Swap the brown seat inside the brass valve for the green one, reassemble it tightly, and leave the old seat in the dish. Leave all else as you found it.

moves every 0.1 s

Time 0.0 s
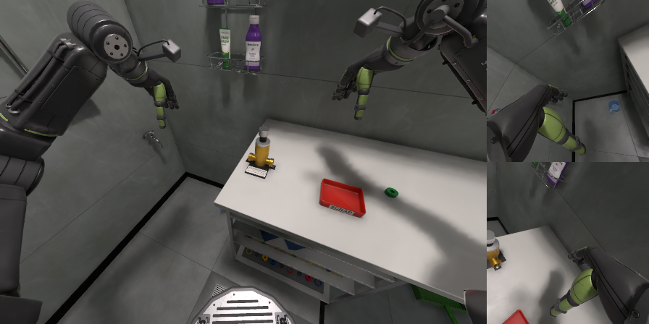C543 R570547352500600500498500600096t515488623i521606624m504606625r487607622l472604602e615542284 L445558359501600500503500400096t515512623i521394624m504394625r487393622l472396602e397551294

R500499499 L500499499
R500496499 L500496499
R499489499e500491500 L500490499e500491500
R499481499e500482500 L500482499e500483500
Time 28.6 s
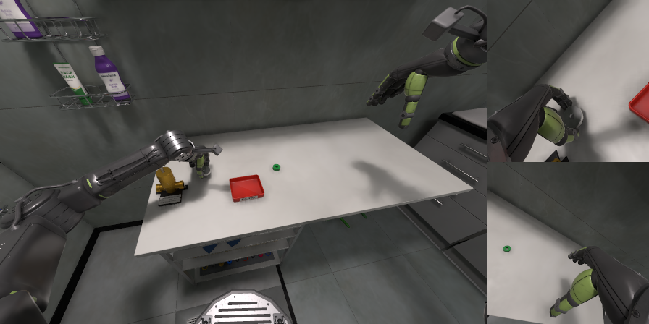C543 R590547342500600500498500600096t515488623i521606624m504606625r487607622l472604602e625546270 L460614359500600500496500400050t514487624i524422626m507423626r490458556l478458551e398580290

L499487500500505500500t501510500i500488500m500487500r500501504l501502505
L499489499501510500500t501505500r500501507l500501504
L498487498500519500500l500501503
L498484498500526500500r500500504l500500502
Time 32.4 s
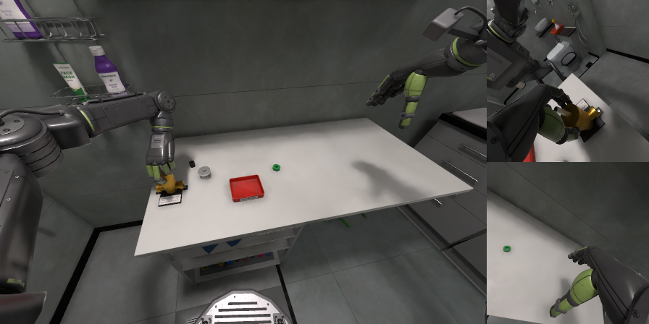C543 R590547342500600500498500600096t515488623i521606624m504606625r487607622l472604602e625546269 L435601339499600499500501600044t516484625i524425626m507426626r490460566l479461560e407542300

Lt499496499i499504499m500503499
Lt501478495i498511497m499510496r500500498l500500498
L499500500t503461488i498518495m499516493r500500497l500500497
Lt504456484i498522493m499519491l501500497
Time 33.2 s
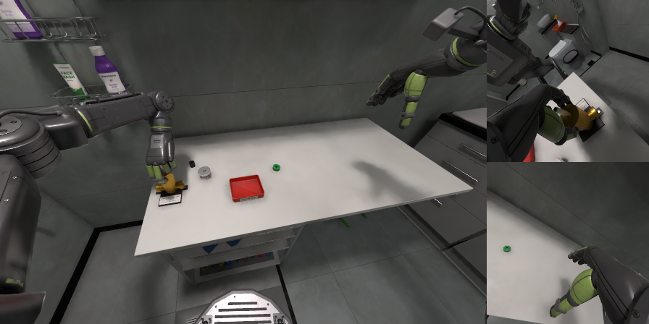C543 R590547342500600500498500600096t515488623i521606624m504606625r487607622l472604602e625546269 L435601339499600500495500600039t514482624i523427625m505430625r490460561l479461555e406543299

L500499500500476499500t506461487i498521494m500519493l500500498
L500499500501468500500t508464489i497519495m500518494r500499497l500499498e486501492
L500499500501461500500t509467490i497518495l500499498
L500500501501454500500t510469491i497516496m499516494e474499481
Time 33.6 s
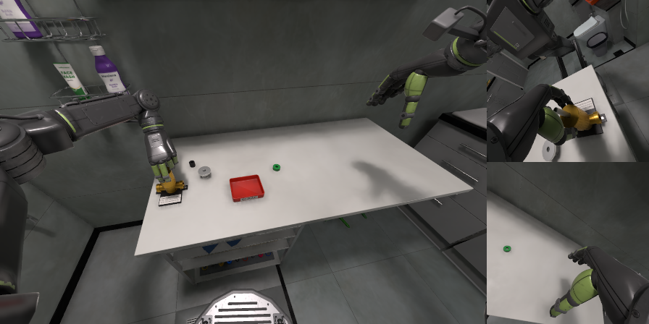C543 R590547342500600500498500600096t515488623i521606624m504606625r487607622l472604602e625546270 L435600340500600500450500586039t512483624i525428625m507429626r491459558l479460553e400544296

L498500500501450500500t508470492r499499499l500499499
L497500500501448500500t505470492i497516496m499514495r499499499
L497500499501446499500t504468491i498517496l500499499e465498464
L496500499501446500500t504466491m500515495r500499499l500499499
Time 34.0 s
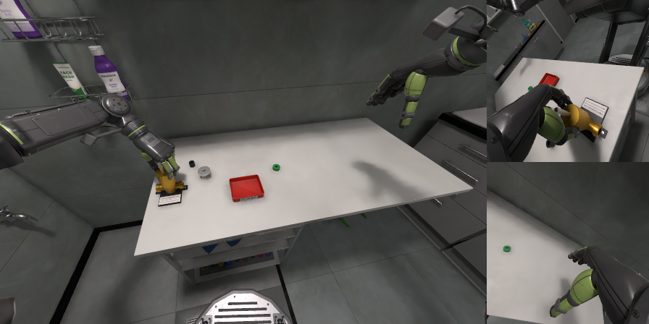C543 R590547342500600500498500600096t515488623i521606624m504606625r487607622l472604602e625546269 L435600341500600500403500526039t516483624i524428626m506430625r490458557l478459551e386543282

L496500498501447500500t504465489i498519495e472494460
L497500497501451500500e478494464
L497500497501454500500
L497500497500458500500e490489476
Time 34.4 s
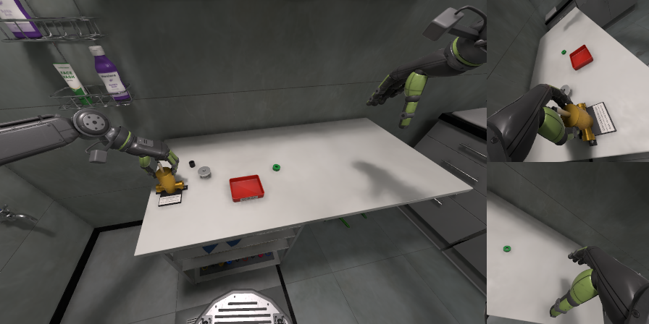C543 R590547342500600500498500600096t515488623i521606624m504606625r487607622l472604602e625546269 L434600341500600500412500452039t515483624i525427626m506429626r490458556l478458551e376540267

L498500496500463500500t505467490m500517494r500499500
L499500496500466501500e495497488
L499500495500467501500e496506494
L499500495500466501500e497509498
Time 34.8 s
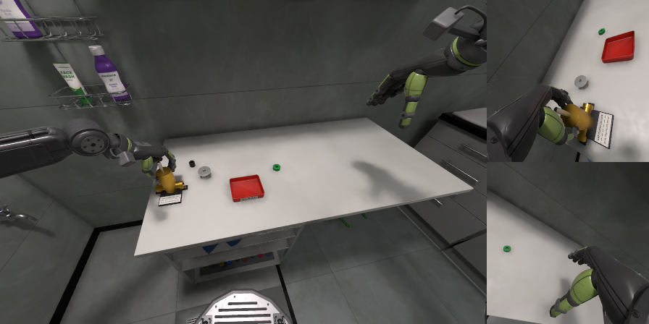C543 R590547342500600500498500600096t515488623i521606624m504606625r487607622l472604602e625546269 L434600340501600500449501414039t515482624i525427626m507429626r490457556l478458551e374539261

L500499495499465501500e500510505
L500499495499462501500e503514513
L501499496500457501500e509507522
L501499496500452501500e518496532
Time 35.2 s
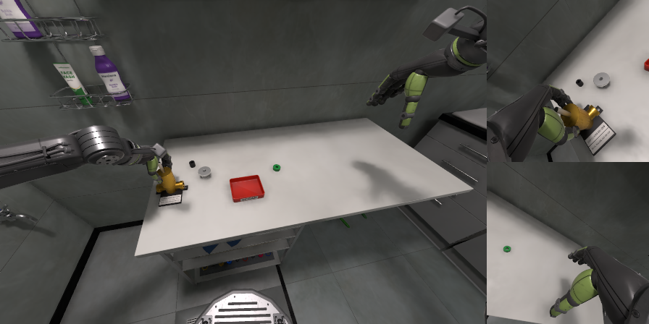C543 R590547342500600500498500600096t515488623i521606624m504606625r487607622l472604602e625546269 L433601340501600500506500400039t516482624i525427626m507429626r490457556l478458551e375543266

L502499496500448501500
L502499496500446501500e533487544
L502499496499446501500e538486543
L502499497499446501500e539490539
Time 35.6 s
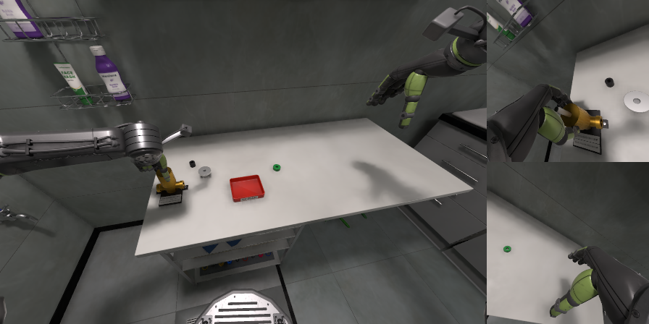C543 R590547342501600500498500600096t515488623i521606624m504606625r487607622l472604602e625546269 L433601339501600501576499435039t517482624i525426626m507429626r490457556l478458551e388538283

L503499497499447501500e540486533
L502499498499448501500e541478526
L502499499499450501500e538481521
L502499499500454501500e530490516
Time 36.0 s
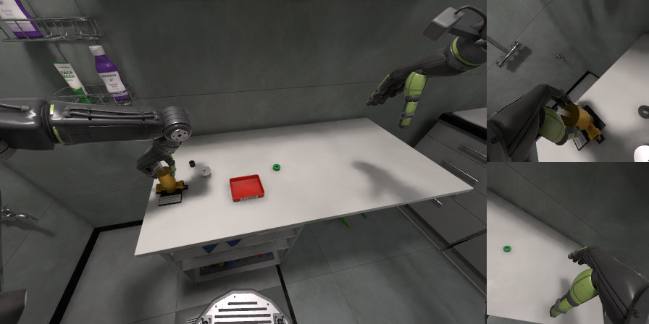C543 R590547342500600500498500600096t515488623i521606624m504606625r487607622l472604602e625546270 L434600339500600500600500507039t517482624i525427626m507429626r490457556l478458551e404531295

L501499499500466500500e521493510
L500499499500479500500
L500499499500490500500
hold
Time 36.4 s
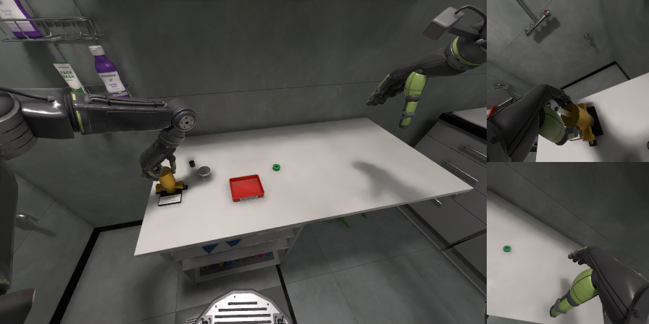C543 R590547342500600500498500600096t515488623i521606624m504606625r487607622l472604602e625546270 L434600339500600500591500542039t517482624i525427626m507429626r490457556l478458551e409530297

hold
L500499500500502500500t501476495i497515497m499512496
L500499500500504500500t500493499i499504499m500504499
L500499500500504500500t500501500i500499500m500499500
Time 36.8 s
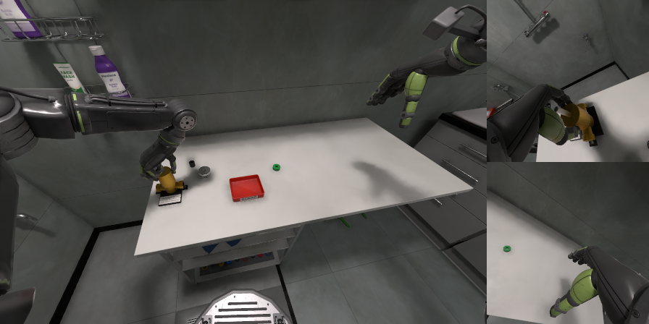C543 R590547342500600500498500600096t515488623i521606624m504606625r487607622l472604602e625546270 L434600339500600500591500540040t517483624i524426626m506429626r490457556l478458551e409530297

L500499500500505500500t500503500i501497500m501497500
L500499500500510500500t500505500i500495500m500494500
L499499500500518500500t499515499i500484499m500482499r500500503l500501501
L498499499500530500500t498511499i499486499m500481498r500502506l501502505e489491490
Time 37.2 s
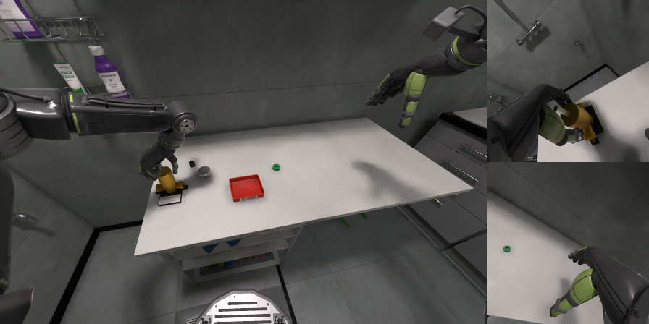C543 R590547342500600500498500600096t515488623i521606624m504606625r487607622l472604602e624546270 L434600339500600500597500525055t517490624i525418626m507420626r490457557l478459551e408529296

L497499498500542500500t498506500i499493500m500489499r500501504l500502504
L497499499500550499500t499500500i499500500m500499500r500502505l500501503
L498499499499553499500r500502504l500500505e468497474
L499499499499553500500t500499500i500501500l501500504e463508471
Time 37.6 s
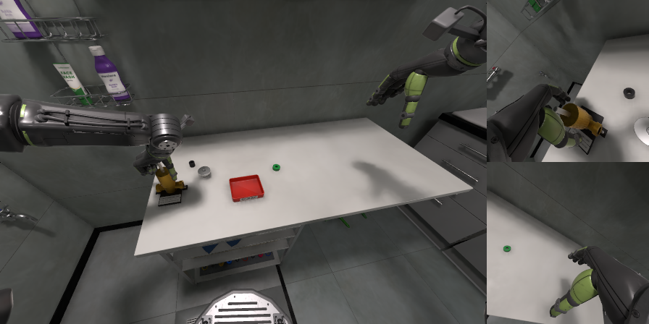C543 R590547342500600500498500600096t515488623i521606624m504606625r487607622l472604602e625546270 L434600339500600500589499455070t516496624i524411625m507410625r490460563l478461556e397526287

L499499499500553500500m500501500r500500502l501500503
L498500500500554500500
L498499500500554500500r500500501l500500501
L499499500500549499500
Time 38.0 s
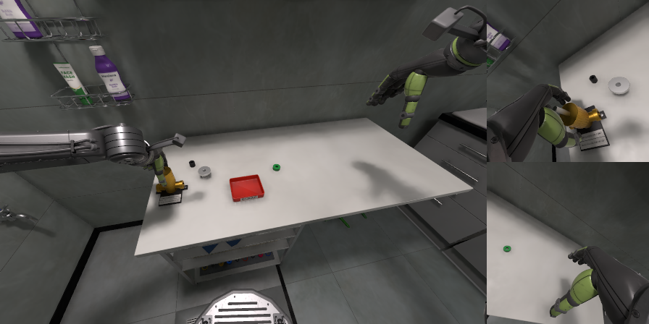C543 R590547342500600500498500600096t515488623i521606624m504606625r487607622l472604602e625546270 L433600339499600499528499404069t515495624i524412625m507411625r490460565l479461559e380534272

L499499500500545499500e480512470
L499500501500542500500
L499500501500538500500
L499500501500535499500
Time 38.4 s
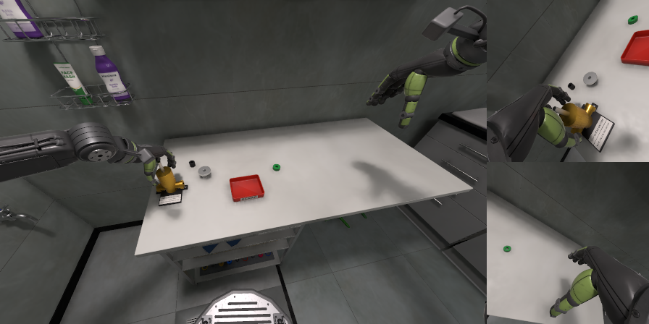C543 R590547342500600500498500600096t515488623i521606624m504606625r487607622l472604602e625546270 L434601340499600499465499406069t515495624i524412625m507411625r490460566l479461560e374539263

L500499501500535499500e496516499
L500499500500536500500e498522505
L500499500500538500500e502523512
L501499500500541500500e506522518
